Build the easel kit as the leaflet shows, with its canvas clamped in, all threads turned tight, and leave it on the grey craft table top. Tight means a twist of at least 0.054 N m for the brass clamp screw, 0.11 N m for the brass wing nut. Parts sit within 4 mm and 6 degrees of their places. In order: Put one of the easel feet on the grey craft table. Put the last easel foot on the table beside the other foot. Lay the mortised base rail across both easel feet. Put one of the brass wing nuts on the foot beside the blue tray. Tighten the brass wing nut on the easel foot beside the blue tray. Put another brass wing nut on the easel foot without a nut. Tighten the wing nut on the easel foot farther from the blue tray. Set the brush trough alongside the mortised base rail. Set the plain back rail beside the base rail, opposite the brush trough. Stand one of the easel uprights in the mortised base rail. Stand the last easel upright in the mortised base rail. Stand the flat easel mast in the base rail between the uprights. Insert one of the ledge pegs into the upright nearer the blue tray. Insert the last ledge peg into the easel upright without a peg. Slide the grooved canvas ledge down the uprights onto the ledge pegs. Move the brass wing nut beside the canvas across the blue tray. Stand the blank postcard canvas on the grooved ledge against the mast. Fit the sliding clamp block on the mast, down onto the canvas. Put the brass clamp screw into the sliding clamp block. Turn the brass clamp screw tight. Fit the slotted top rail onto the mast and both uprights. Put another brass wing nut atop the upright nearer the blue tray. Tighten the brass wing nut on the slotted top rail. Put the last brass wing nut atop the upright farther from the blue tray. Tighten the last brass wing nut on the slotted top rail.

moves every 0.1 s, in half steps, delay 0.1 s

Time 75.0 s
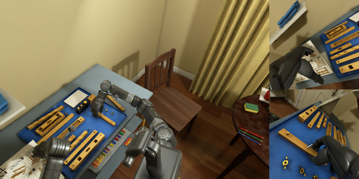C546 R453778456500600500444500417019t515530624i524564625m506563625r490541564l479539558e533753455 L413719351500600500590500457096t515512623i521394624m504394625r487393622l472396602e428706270

Rr500500497l500500498
Rr500500497l500500498
Rr500500497l500500498
hold
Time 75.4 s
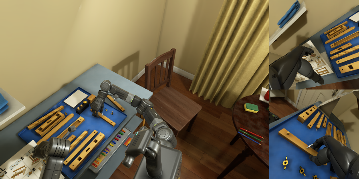C546 R453778456500600500444500417018t515530624i524564625m505563625r490540560l479540554e533753455 L413719351500600500590500457096t515512623i521394624m504394625r487393622l472396602e428706270

R501492497r500501497l500501498
R501466497
R497434499e482466504
R483406506500494500500m500483492r499501498l500501498
R468398513500488500500
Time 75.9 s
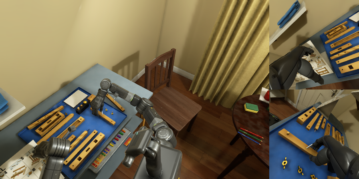C546 R453772456500600500444500417018t516530624i524564625m505563625r490541557l479541552e531750455 L413719351500600500590500457096t515512623i521394624m504394625r487393622l472396602e428706270

R473430508
R488468503
hold
hold
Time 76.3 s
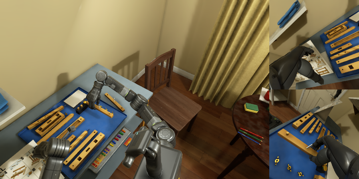C546 R448758458500600500449500414018t516530624i524563625m507563625r490542556l478541551e522741454 L413720351500600500590500457096t515512623i521394624m504394625r487393622l472396602e428706270

hold
hold
hold
R501500497
hold
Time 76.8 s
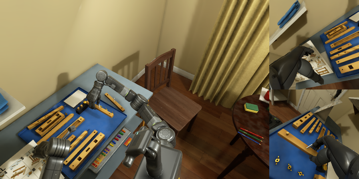C546 R448758459500600500449500414018t516530624i524563625m507563625r490542556l478541551e522741454 L413719351500600500590500457096t515512623i521394624m504394625r487393622l472396602e428706270

hold
hold
B500499499
B501493493
